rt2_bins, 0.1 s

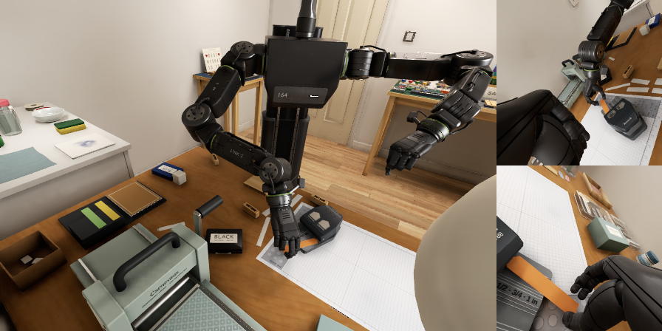R 590 -79 22, 0 0 -100, 96 28 0, 23, tips 13 21 104, 20 57 105, 5 57 105, -8 34 55, -18 33 50. L 497 176 204, 8 -17 -98, -41 89 -19, 0, tips 18 -37 67, 15 -41 105, 5 -37 63, -9 -34 55, -19 -32 50. Base. Camera 999 -198 520, -85 2 -53, 0 100 4

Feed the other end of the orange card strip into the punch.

0 128 128 128 128 128 128 179 128 128 128 128 128 128 128 128 128 128 128 128 128 128 128 128 128 128 128 128 128 255 128 128 128 128 128 128 128 128 128 128 128 128 128 128 128 128 128 128
